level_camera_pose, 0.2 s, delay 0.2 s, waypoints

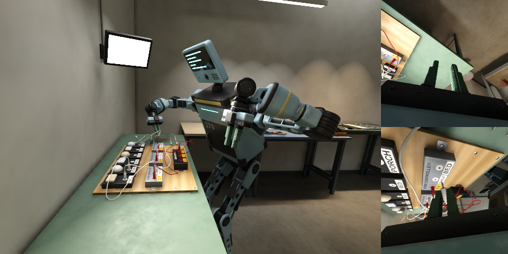R -213 332 1298, 37 78 -51, 81 1 59, 11. L 161 199 668, -17 98 -11, 54 0 -84, 27. Base. Camera 443, 1 21 98, 100 -5 0
R447583574537578449581501559011 L540550417483598489554500416027 B500500500

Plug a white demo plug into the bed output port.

R447590574538577449580501561000 L540550417483598489553499415027
